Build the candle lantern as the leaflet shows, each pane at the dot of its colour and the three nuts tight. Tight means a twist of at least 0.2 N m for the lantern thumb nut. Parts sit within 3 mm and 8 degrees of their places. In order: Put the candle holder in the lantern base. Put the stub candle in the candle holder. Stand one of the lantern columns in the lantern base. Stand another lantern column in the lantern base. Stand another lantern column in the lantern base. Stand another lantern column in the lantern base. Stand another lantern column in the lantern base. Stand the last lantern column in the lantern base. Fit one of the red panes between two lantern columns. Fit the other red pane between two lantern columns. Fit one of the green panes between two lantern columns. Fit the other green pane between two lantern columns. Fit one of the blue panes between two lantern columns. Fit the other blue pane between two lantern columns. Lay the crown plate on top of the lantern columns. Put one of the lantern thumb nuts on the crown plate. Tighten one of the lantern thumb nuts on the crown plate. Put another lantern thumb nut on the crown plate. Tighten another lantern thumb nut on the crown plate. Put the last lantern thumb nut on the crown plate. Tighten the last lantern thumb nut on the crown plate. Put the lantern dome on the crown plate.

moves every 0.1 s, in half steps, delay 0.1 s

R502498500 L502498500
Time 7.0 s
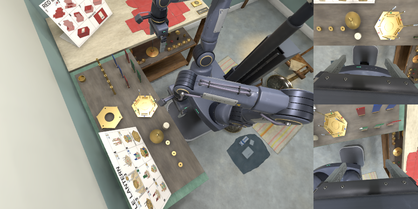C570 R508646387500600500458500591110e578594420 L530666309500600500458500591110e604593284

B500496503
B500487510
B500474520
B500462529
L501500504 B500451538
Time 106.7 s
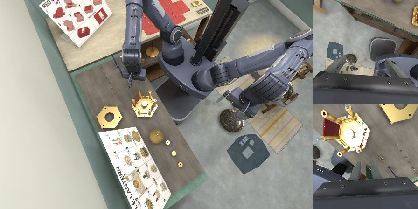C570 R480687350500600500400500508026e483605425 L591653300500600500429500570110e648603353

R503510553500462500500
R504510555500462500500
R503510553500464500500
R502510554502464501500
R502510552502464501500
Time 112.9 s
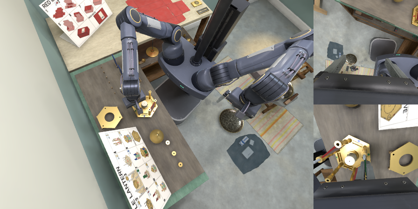C570 R480699319500600500413500450003e475623395 L591653300500600500429500570110e648604353

hold
R501500503500500500497
hold
hold
hold
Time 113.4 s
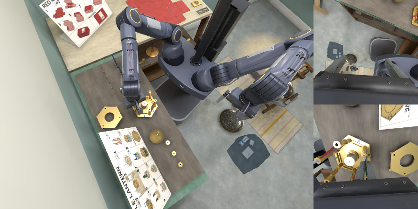C570 R480700319500600500413500450007e475623395 L591653300500600500429500570110e648604353

hold
R499498502500500500505
hold
R502500501500500500497
hold
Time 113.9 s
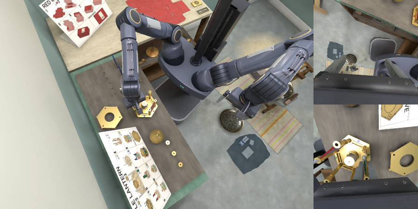C570 R480700319500600501413500450012e475623395 L591653300500600500429500570110e648604353

R501498503
hold
hold
R501500503500500500514
hold
hold
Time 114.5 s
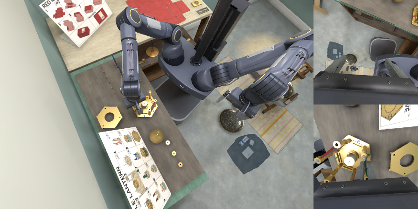C570 R480700319500600501413500450008e475623395 L591653300500600500429500570110e648604353

hold
hold
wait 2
R501486503e495502504
R501470503498500499504
R498452518
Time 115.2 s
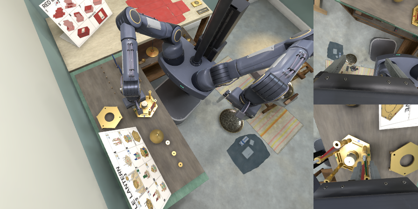C570 R480700319500600501413501450022e474623395 L591653300500600500429500570110e648604353

R496440543
R491442571
R490460592
R487482602
R488496605
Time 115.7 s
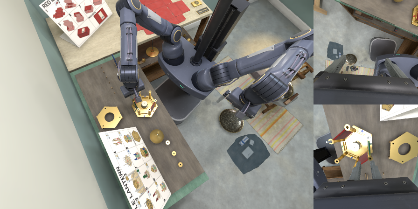C570 R478687332500600500413500450026e475615409 L591653300500600500429500570110e648604353

R487504607
R487508607
R488510605
R488512605
R488512605
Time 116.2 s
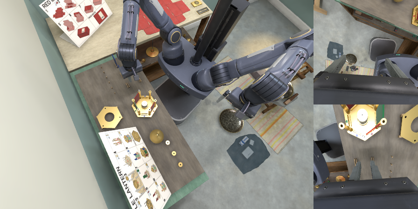C570 R475688359501600500413500450026e481606433 L591653300500600500429500570110e648604353

R488512605
R487510602
R487510602502498501500
R490508587
R494506563500500500500
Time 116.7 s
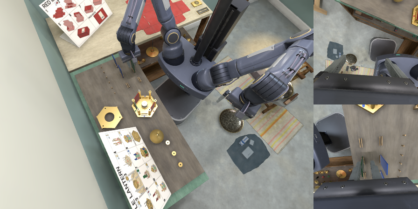C570 R471692385500600500413500450026e498598450 L591653300500600500429500570110e648604352

R496504538
hold
hold
hold
hold
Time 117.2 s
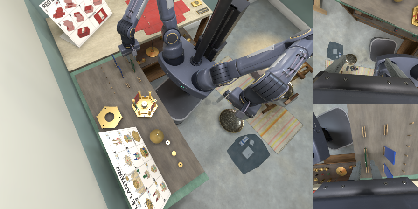C570 R470693394500600500413500450026e506596452 L591653300500600500429500570110e648604353

R500502500
R500518500
R501538503
R501548503
R502546501499500502474
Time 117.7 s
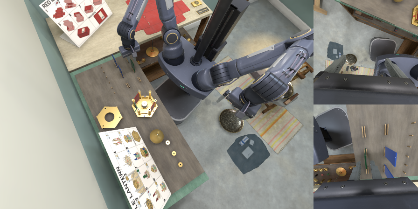C570 R470696394500600500413500450026e503596452 L591653300500600500429500570110e648604353

R500530500
hold
hold
hold
hold
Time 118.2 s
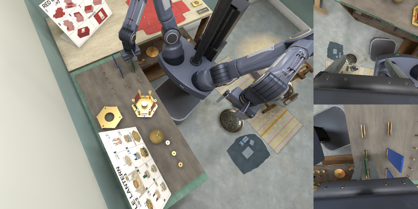C570 R470703394500600500413500450011e498598451 L591653300500600500429500570110e648604353

hold
hold
hold
R502480501
R503458499
R514432490
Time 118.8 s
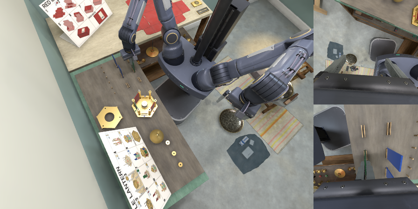C570 R470701394500600500413500450003e499598451 L591653300500600500429500570110e648604353

R527424477
R552446455
R571480437501500498500
R580500423e438516478
R576504418
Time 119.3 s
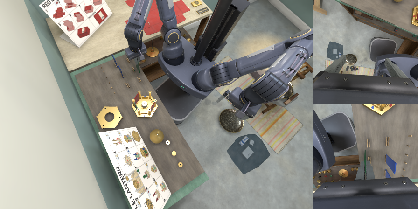C570 R482689383499600500413500450003e505596451 L591653300500600500429500570110e648604353

R572504413
R568504413
R563504410
R559504407
R554504401
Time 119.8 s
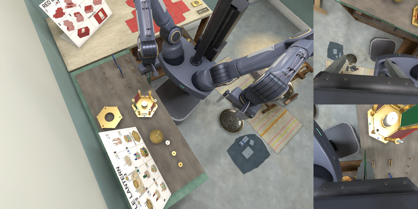C570 R499690361500600501413500450003e486602435 L591653300500600500429500570110e648604353

R548504400
R536510406
R523514415e490536410
R498518441
R478518468
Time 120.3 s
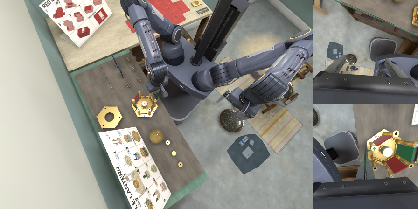C570 R509693336500600501413500450003e480611407 L591653300500600500429500570110e648604353

R478512490
hold
R499498502
hold
R501498503500500500506
R497500501
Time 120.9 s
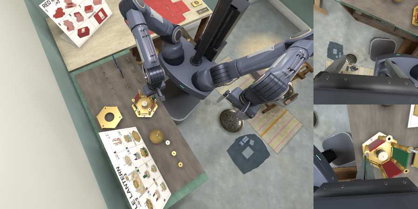C570 R506695334500600500413500450003e479614404 L591653300500600500429500570110e648604353

R496502499
R494502498
R494502498
R496506499
R499510502
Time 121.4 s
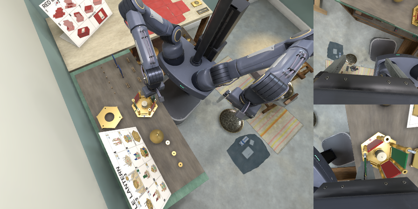C570 R504696333500600500413500450003e479614403 L591653300500600500429500570110e648604353

R501510503
R501508503498498499500
R501508503
R501508503
R501508503
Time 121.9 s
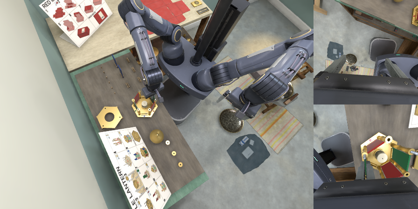C570 R504698333500600500414500449003e478615403 L591653300500600500429500570110e648604353

R502508501500500500510
R502506501500500500505
hold
hold
R499498502500500500497
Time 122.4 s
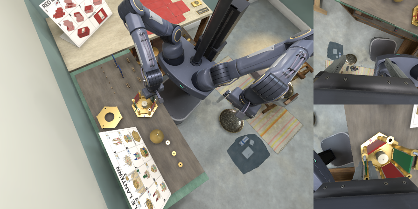C570 R504700333500600500414500449013e478615402 L591653300500600500429500570110e648604353

hold
hold
R501500503
hold
hold
R501498503500500500511
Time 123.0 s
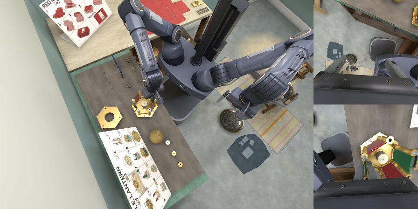C570 R504700333500600500414500449011e478616402 L591653300500600500429500570110e648604353

hold
hold
R501484503
R497464505500500500504
R479448520
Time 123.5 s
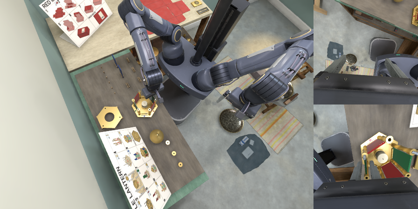C570 R504698333500600500414500449026e478615402 L591653300500600500429500570110e648604353

R457440543
R435450565e495476583
R424464574e494480592
R419486578
R418502580
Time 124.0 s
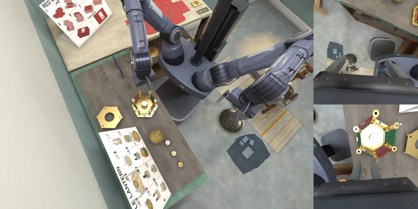C570 R490687346501600500414500449026e478610419 L591653300500600500429500570110e648604353

R420512581
R418514580
R418512580
R418512580
R417512582e513496552
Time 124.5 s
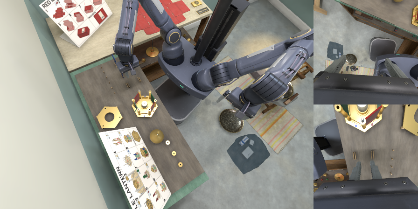C570 R468690366501600500414501449026e480606438 L591653300500600500429500570110e648604353

R419512578499502502500e509500544
R432510566
R450508551
R472504527
R491500511
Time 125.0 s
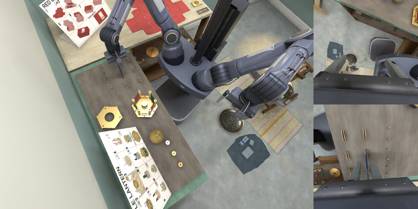C570 R451693382501600499414500450026e483606448 L591653300500600500429500570110e648603353

R499498502502500501500
R502498501
R502500501
R502514501
R502532501
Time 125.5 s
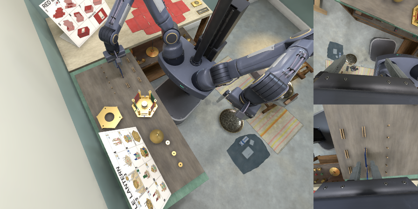C570 R450693383500600500414500450026e483606448 L591653300500600500429500570110e648603353

R502546501
R502548501500500500474
R502534501
R502516501
R502502501
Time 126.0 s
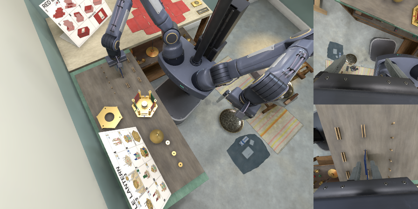C570 R450703383500600500413500450026e478609447 L591653300500600500429500570110e648603353

hold
hold
hold
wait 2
R502480501
R502458501
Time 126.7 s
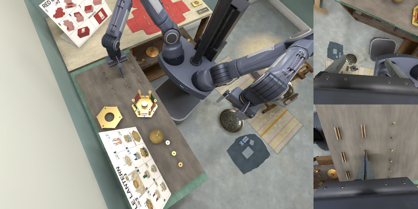C570 R450703383500600500414500450003e478609447 L591653300500600500429500570110e648603353

R504428498499498502500
R508410491500494500500
R522414467500484500500
R538434443500474500500
R549448427500466500500
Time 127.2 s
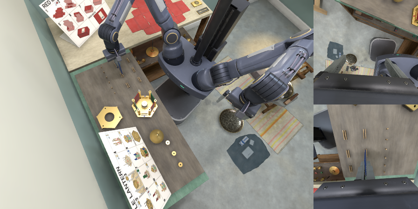C570 R452686380500600500416500445003e485604447 L591653301500600500429500570110e648603353

R552454422500462500500e471516461
R552456422500462500500
R554458423500462500500
R555456421500462500500
R554458423500462500500
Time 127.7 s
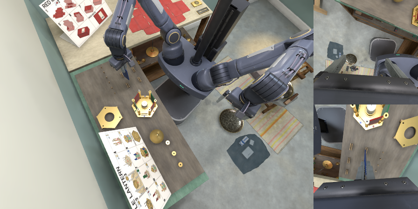C570 R465674360500600500438500421003e479607437 L591653300500600500429500570110e648604353

R552460422498462499500
R553466420498462499500
R551486423500464500500
R554506423500462500500
R553532425500464500500e490536417
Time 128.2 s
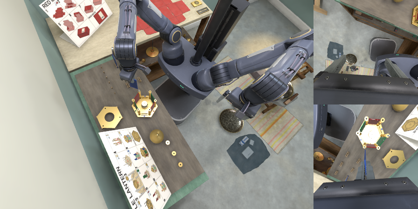C570 R479665339500600501468501405003e475612417 L591653300500600500429500570110e648604353

R550550428497466501500
R544570433497468501500
R535578447498474499500
R524592461498482499500
R510592471
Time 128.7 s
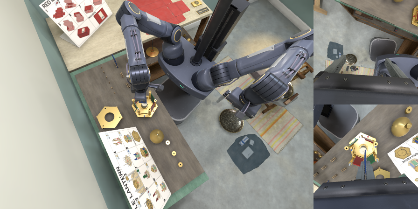C570 R491680321500600501497501400003e474621398 L591653300500600500429500570110e648604353

R502570472
R501540469500500500500
R501514481
hold
hold
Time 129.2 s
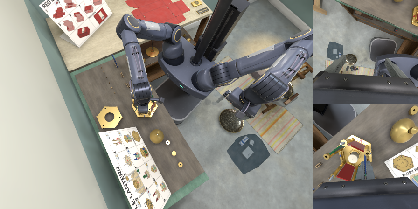C570 R492695314500600501500501400003e474629389 L591653300500600500429500570110e648604353

hold
R502498501500500500506
R501500498
R501500496
R499502494
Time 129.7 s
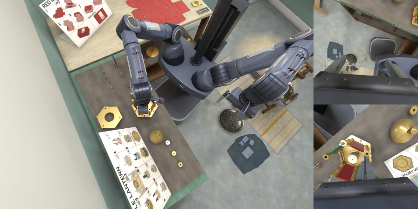C570 R492695313500600500500500400003e474629389 L591653300500600500429500570110e648604353

R499502494
R499506497e496510495
R502508501e494510498
R501510503
R501508503
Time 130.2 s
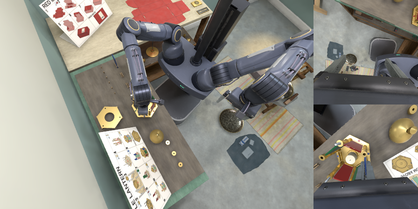C570 R492697312500600501500501400003e474631388 L591653300500600500429500570110e648604353

R501508503
R501508503
R501508503
R499506502500500500510
R499504502500500500505
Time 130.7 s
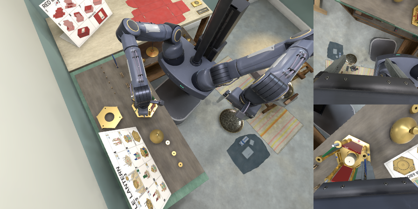C570 R492699312500600501500501400003e473631387 L591653300500600500429500570110e648604353

R501502503
hold
hold
hold
hold
